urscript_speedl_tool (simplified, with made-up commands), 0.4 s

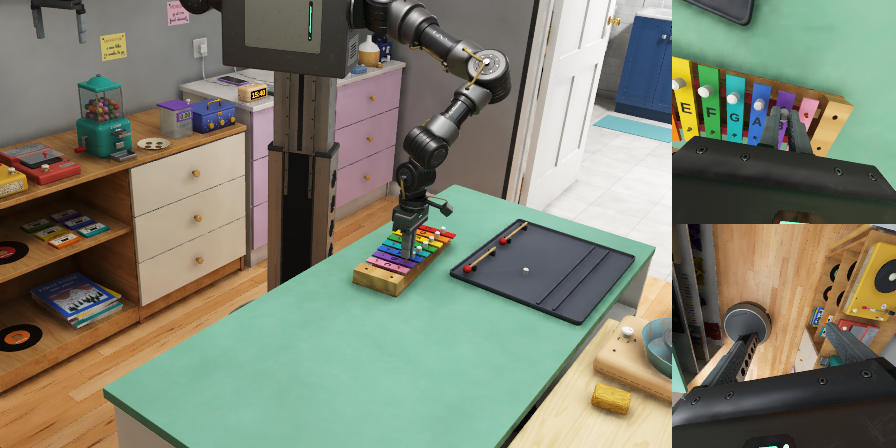R -689 402 1848, 0 100 0, -97 0 24, 110. L 220 833 1559, 0 100 0, -51 0 -86, 13. Base. Camera 1688, 2 44 90, 100 -5 0

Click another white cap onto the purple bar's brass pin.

right: speedl(in_tool([0.000, 0.000, 0.000, 0.00, 0.00, 0.00]), a=5)
right: rq_move(0)
left: speedl(in_tool([-0.001, 0.000, 0.020, 0.00, 0.00, 0.00]), a=5)
left: rq_move(254)
set_base([0.000, 0.000, 0.000])
